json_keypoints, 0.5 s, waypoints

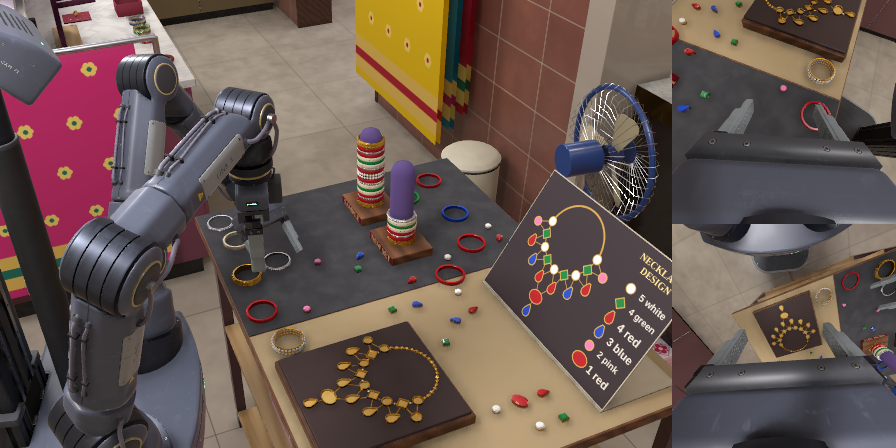R 309 10 402, 0 0 -100, 0 100 0, 110. L 344 358 105, 40 -60 -69, -84 -55 -1, 87. Base. Camera 340 -945 1093, 8 82 -57, 99 -12 -2
{"right": {"points": [309.1, 10.7, 522.3, 308.7, -54.5, 402.4, 308.8, 75.5, 402.1]}, "left": {"points": [296.0, 430.4, 188.0, 299.2, 328.9, 104.8, 388.4, 387.3, 105.3]}, "base": [0.0, 0.0, 0.000]}

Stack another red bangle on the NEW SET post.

{"right": {"points": [308.6, 10.2, 522.3, 308.4, -54.8, 402.4, 308.4, 75.2, 402.3]}, "left": {"points": [241.1, 386.7, 153.3, 236.1, 285.6, 69.7, 329.7, 336.8, 70.2]}, "base": [0.0, -0.1, 0.000]}
